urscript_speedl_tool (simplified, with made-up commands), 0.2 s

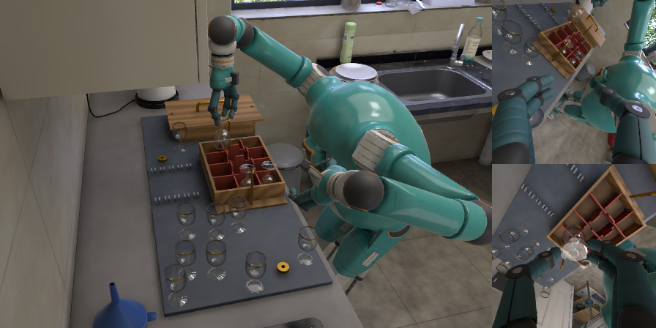R -52 580 1072, 0 100 -6, 46 5 89, 38, tips 0 -28 145, 12 27 146, -12 27 146. L 154 601 804, -28 52 81, 59 -57 57, 60, tips 0 39 145, 12 -38 147, -12 -38 147. Base. Camera 828, 1 57 82, 100 -2 0

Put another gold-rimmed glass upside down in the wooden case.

right: speedl(in_tool([0.015, -0.028, 0.131, -0.15, 0.07, 0.19]), a=5)
right: rq_move(207)
right: set_thumb([0.000, 0.000, 0.000])
right: set_index([0.000, 0.000, 0.000])
right: set_middle([0.000, 0.000, 0.000])
left: speedl(in_tool([-0.132, -0.100, -0.117, 0.31, -0.40, 1.37]), a=5)
left: rq_move(134)
left: set_thumb([0.000, 0.000, 0.000])
left: set_index([0.000, 0.000, 0.000])
left: set_middle([0.000, 0.000, 0.000])
set_base([0.000, 0.000, 0.00])
